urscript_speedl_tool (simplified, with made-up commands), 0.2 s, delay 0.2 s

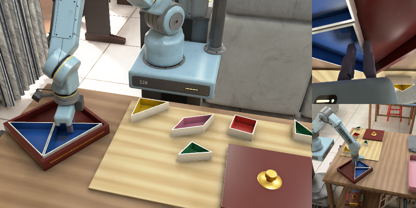R -244 680 803, -1 100 0, 1 0 100, 15. Camera 718, 0 60 80, 100 -1 0

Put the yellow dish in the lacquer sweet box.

speedl(in_tool([-0.063, 0.018, -0.114, 0.01, 0.00, -0.18]), a=5)
rq_move(202)
